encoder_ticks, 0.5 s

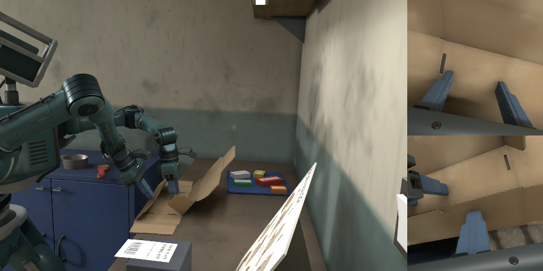R joints 121 1 -121 111 -108 56 -55, 436 52 939, 54 11 -83, -8 -98 -18, 0. L joints 94 35 -98 95 -94 79 -122, 510 139 916, 15 -1 -99, -6 -100 0, 62. Torso joints 360. Base. Camera 617 -1068 1352, -1 98 -18, 100 1 3
3420,2058,666,3310,821,2684,1426,0,3120,2445,930,3134,973,2947,660,62,360,0,0,2048

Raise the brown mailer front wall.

3468,2149,709,3445,931,2670,1396,0,3106,2444,921,3131,965,2935,655,62,359,0,0,2048
